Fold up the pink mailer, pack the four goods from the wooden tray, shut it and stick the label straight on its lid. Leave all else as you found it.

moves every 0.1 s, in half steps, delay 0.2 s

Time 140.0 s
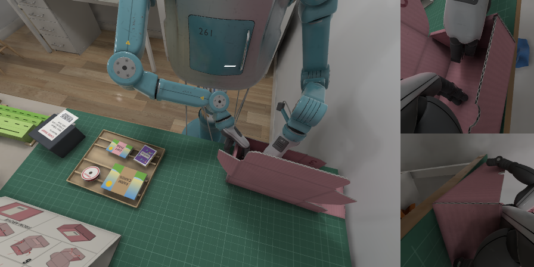C559 R529655309479577440594500467009t515538623i521558625m504564625e448594354 L566653311530595503574475562096t516508622i520399625m504394626e608621379

Rt502507498e498564549
Rt502508497e504566555 Li501508502
Re509562558 Li501510503
Re516558562
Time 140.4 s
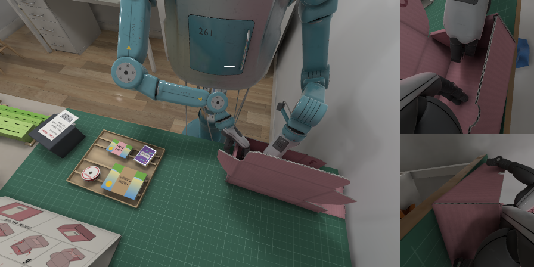C559 R529655309479577440594500467009t515537623i521558625m504564625e447605362 L566653311530595503574475562095t516508622i520401625m504394626e608621379

Re522556563 Li501508502
Re528552564 Li501507501m502494500
Re534546562 Li501506501
Rt503507498e527530547 Li501505501
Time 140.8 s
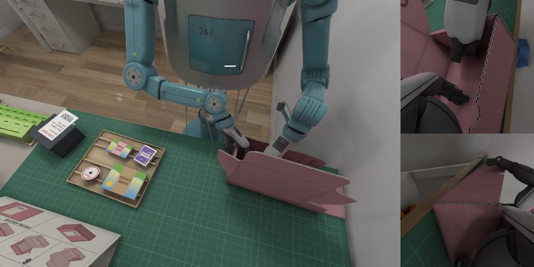C559 R529655309479577440594500467009t515537623i521558625m504564625e451616375 L566653311530595503574475562095t516508622i521402626m504394626e608621379

Lm501494499
Rt503508498
Lm501494499
hold
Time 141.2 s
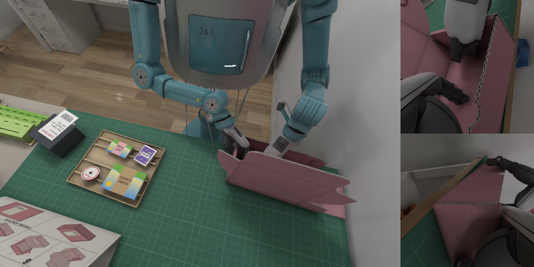C559 R529655309479577440594500467009t515538623i521558625m504564625e454620381 L566653311530595503574475562095t516508622i520401626m504394625e608621379

Lt500500501i502504500
hold
Li502504501
Li502507502
Lt500499500i502508502
R504506497t503512495i500498499m500499499 L506522506i502506501
R502502497t504519491i499493497m500496498 L507510508i502506501
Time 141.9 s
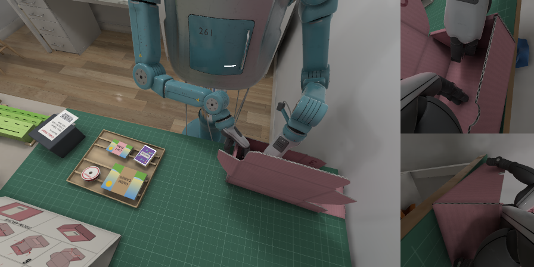C559 R529655309479577440594500467009t515538623i521558625m504564625e454620381 L566653311530595503574475562096t516508623i521401626m504394625e608621379

R502500497t504522490i499491497m500495498 L508496511
R504500497i499490497 L506480510t499502501i501506502e493500487
R497500496t504519492 L504462509t499504501i500495500m501499500
R474500490t504516494 L502446508i499489497m499504500
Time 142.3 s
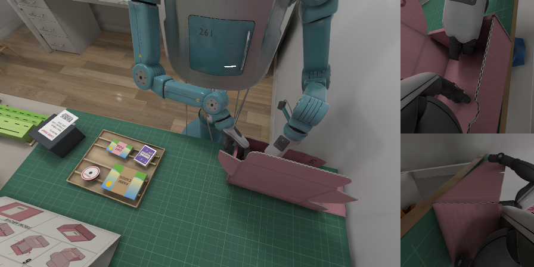C559 R529655309479577440594500467005t515541622i520560625m504561623e454620380 L567649313533594506574470561096t516510623i522406627m505388625e608621378

R451500482498498499500t503513495i500491497m500499500 L502438505t500502500i499489497m499505501
R437500478t503512495i500492497 L500434504t500501500e508484465
R433500476500496500500 L497436498501496503500t500493501i499506500m500506500e521474459
R431500475 L489448482496490511500t500488501i500514501m500510500e524472461
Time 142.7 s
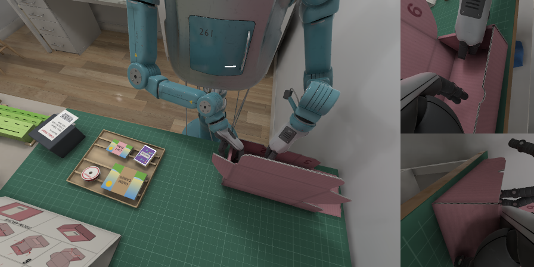C559 R520655306480577439595500468005t516541622i521560625m504562624e446618380 L568638314533594507574470561096t516512623i521394624m504393625e609619373

R431500475t503513495i500491498m500498500 L479464468492484518500t500488501i500513501m500512500e507484474
R431502475500498500500 L472482457491482525500t499488500i500511500m500512500
R430500474 L470494451490480526500t499488500i500511500m500512500
R430502477500498500500t502514495i499490497m500497499 L469502448488478525500t500488500i500510500m500512500
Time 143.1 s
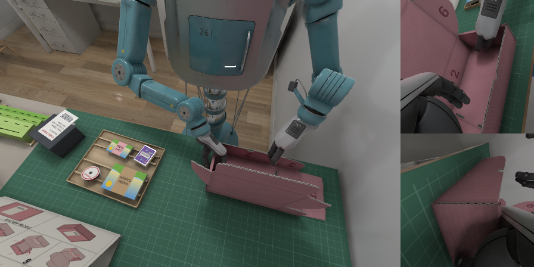C559 R504654300481577439595500470005t516540623i522560626m504562624e435614379 L562629307518598505569484570071t515496624i521413626m504408625e611615367

R431502475500496500500 L469502448488478525500t500488500i500511500m500512500
R431502475 L470502451488478525500t500489500i500512500m500512500
R430502474499498502500t503515494 L470502451488478525500t500490500i500512500m500512500
R430502477499498502500t503514494 L470504451488480525500t500491500i500506500m500511500
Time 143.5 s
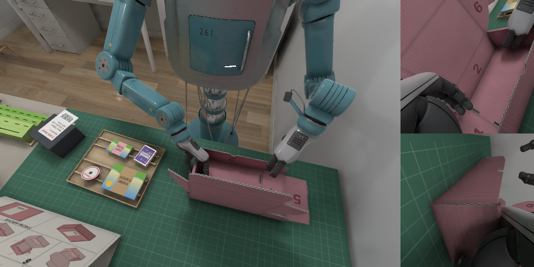C559 R491655296482577439596500472005t516541623i522560626m504561624e424608379 L556630297502600499560500580045t515483624i521425626m504422625e604618367

R432502478500498500500 L468502450488480525500t500497500i500504500m500505500
R437502478500498500500 L468502450488478525500t500497500m500504500
R449502481 L467502452488478525500t500498499i500503499m500501499
R472502489 L469504453486480524500t500499500i500500499m500501500
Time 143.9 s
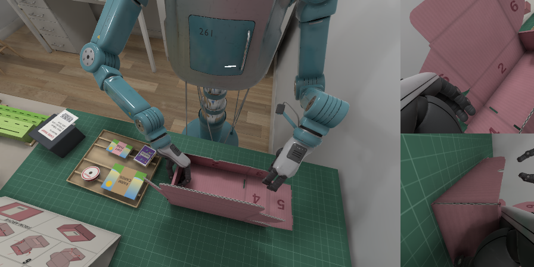C559 R475655290483577438596500474005t516541623i522560626m504561624e415601378 L547630285481598489542518589028t515476625i521433626m505432625e596621368

L472504457487480523500t500499500i500499500
L477504464491484520500e477506503
Rt503516493i499489496 L482502474494488515500t500499500e497500498
Rt503518492i499487495m500496498 L492500486
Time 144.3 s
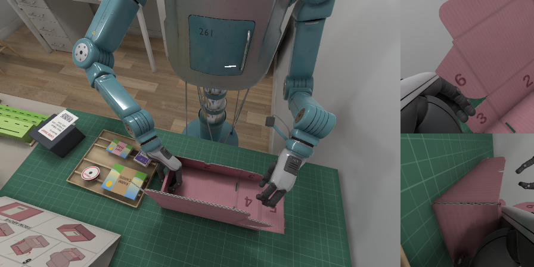C559 R473655289483577438596500474005t516541623i522560626m504561624e414599378 L542630277469593479528530591027t515475624i521432625m505432625e589623369

Rt503520491i499486495m500495498
Rt503517493i499488496m500496499
Rt503514494i499490497m500498499
Rt502509496i499494498
Rt500502499i500498499m500500499
Rt500499500i500501500m500501500
Rt500499500i500501500m500501500
Rt500499500i500502500m500502500
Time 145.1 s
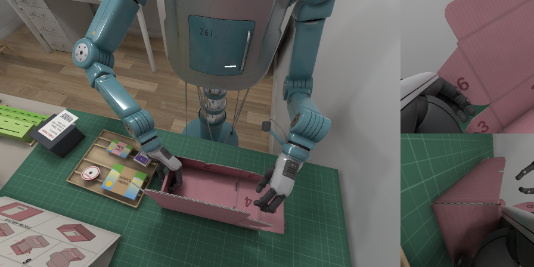C559 R473655289483577438596500474008t515538623i521561626m504562624e414599378 L541630275467592477525532592027t515474624i521432625m505432625e589623369

Rt500498500i500502500m500503500
R500500500t500491501i500508500m500507501
Rt500484501i500513499m500513501
Rt500480501i500515499m500517501
Rt500480501i500516500m500518501
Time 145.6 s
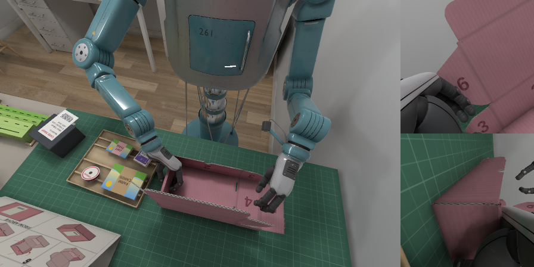C559 R473655290483577438596500474025t515530624i521569626m504570625e414599378 L541630275467592477525532592027t515474624i521432625m505432625e589623369

Rt500486500i500510500m500511500
Rm500504500
Rm500498500
Rm500498500
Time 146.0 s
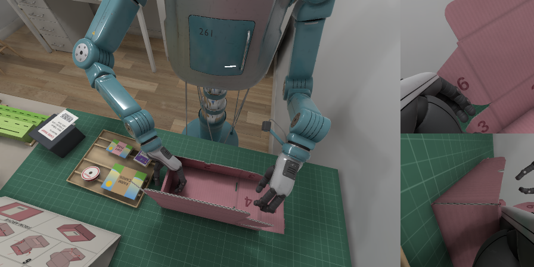C559 R473655290483577438596500474060t515511625i522584625m504587625e414599378 L541630275467592477525532592027t515474624i521432625m505432625e589623369

hold
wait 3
R500500500503498499500
R503500502510498499500
R507498504516500500500
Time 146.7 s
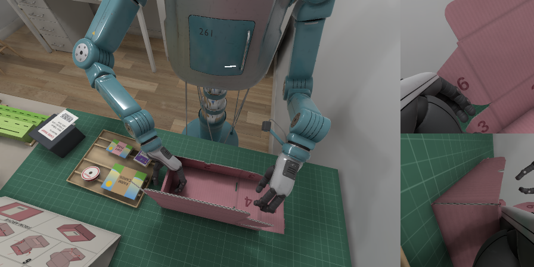C559 R473655290483577439597500474060t515510624i522584625m504585625e414599377 L541630275467592477525532592027t515474624i521432625m505432625e589623369

R511498504521500500500
R511498504522500498500
R510498503522500498500
R509500505522500498500
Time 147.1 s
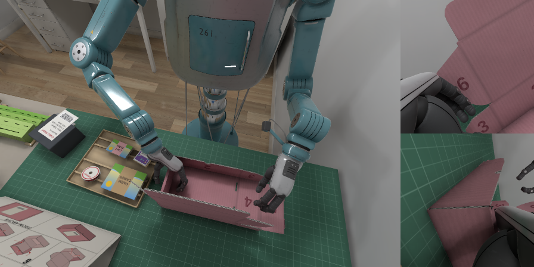C559 R475655291484585450597503474060t515510624i522584625m504585625e415595373 L541630275467592477525532592027t515474624i521432625m505432625e589623369

R510498503522500498500
R508498502522500498500
R510498503522500498500
R509498505521498500500
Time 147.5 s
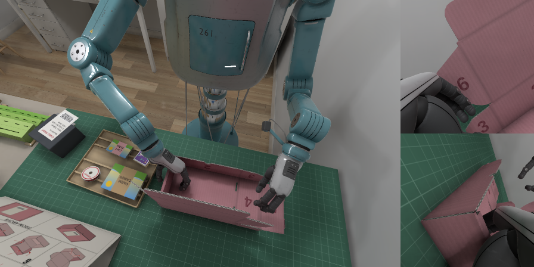C559 R477655292485592464597506475060t515510624i522584625m504585625e418593368 L541630275467592477525532592027t515474624i521432625m505432625e589623369

R509500505521498500500
R508500502522500498500 L506506494t500501500
R510500503522500498500 L519524478506500501500
R508502502519500499500 L536542460514500503500
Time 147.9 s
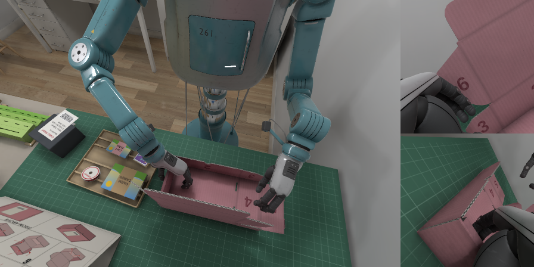C559 R479655294486597479597509477060t515510624i521584625m504585625e422591364 L541631275467592477525532592027t515474624i521432625m505432625e589623368

R504510500 L550558443518502505500
R502518501 L551566432519502506500
R499526502 L530562421516500504500
R496530503i500503501 L495550422510500503500
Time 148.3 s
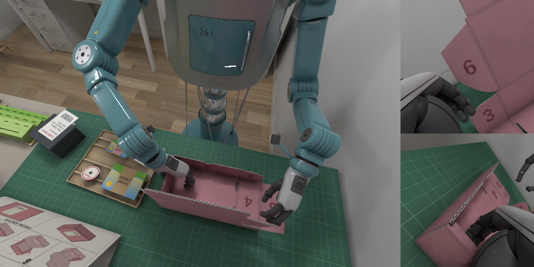C559 R480655294487598487597509478059t515509624i521582625m504585625e425591361 L550642264464593489525521594028t515475624i521432625m505432625e593618360

R495530502i500505501 L447536455
Ri500506501 L427522500499498497500e469506499
Ri500508501 L454510550490496492500e507538552
Ri500509501 L485502584480496487500
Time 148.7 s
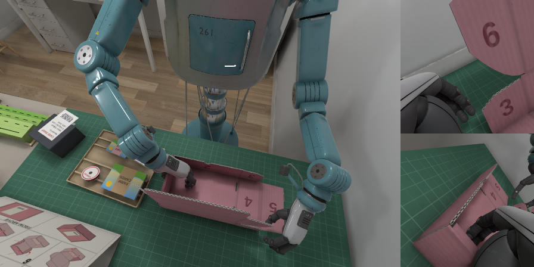C559 R481655294489598486597507478058t515509624i521580625m504585625e425592362 L544650255462592493525517595028t515475624i521432625m505432625e586613350

R494528503502502508500i500510501 L478500593475500479500
L450498582471502474500e495538582
Rt500501500i500511501 L422500553470504476500e485520547
Ri500512501 L410504521470504481500e475506511
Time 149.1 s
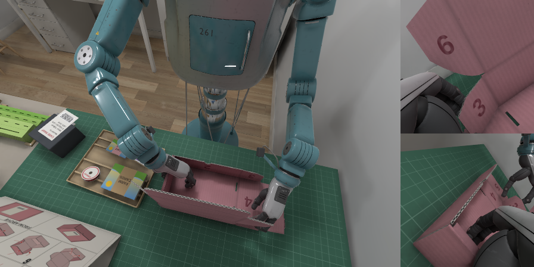C559 R481655294490599487597507478059t515509624i521580625m504585625e425592362 L539650271474594479526528592028t515475624i521431626m505432625e589623369

Ri501512501 L419508489474502490500e471498486
Ri501513501 L438508475478502499500e475496479
L468506480e484496487
Ri501514500 L491502491i500499500m500498500e496498495
